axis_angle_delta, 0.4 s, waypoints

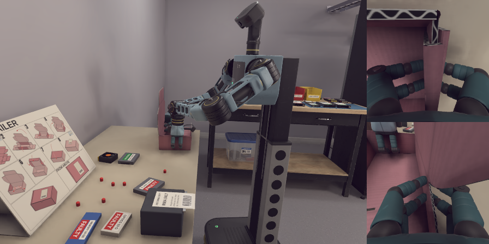R 485 -178 51, 32 87 -36, 95 -31 9, 0, tips 18 -7 129, 19 6 128, -19 5 129, -19 -8 128. L 420 65 4, 1 4 -100, 12 99 4, 4, tips 19 11 106, 19 -10 106, -19 -9 106, -19 10 106. Base. Camera 497 1247 464, -9 -96 -25, -100 8 3

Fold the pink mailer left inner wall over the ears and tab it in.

right position: 0.0 0.1 -0.3; rotation: -0.99 -0.12 -0.01 0.9; thumb: -0.1 1.0 -0.4; index: 0.1 -2.8 -2.1; middle: 0.1 -2.7 -2.0; ring: 0.1 3.0 -2.3
left position: 0.1 -0.9 0.6; rotation: -0.99 0.13 -0.02 21.2; thumb: 0.0 0.0 0.0; index: 0.0 0.0 0.0; middle: 0.0 0.0 0.0; ring: 0.0 0.0 -0.1
base: 0.0 0.0 0.0
